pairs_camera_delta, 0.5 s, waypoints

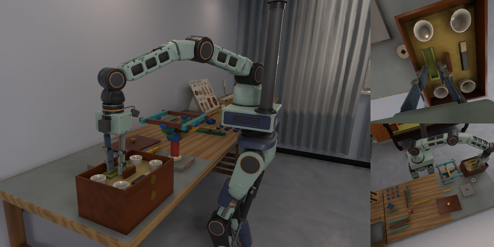R -224 140 829, -3 97 25, 90 14 -42, 31. Base. Camera 1273, 3 -97 -25

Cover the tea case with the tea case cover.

position x=+1 y=-23 z=-6 rotation rx=-0.1 ry=+0.0 rz=+0.0 grip=+3 | base forward=+0 left=+0 turn_left=+0.0
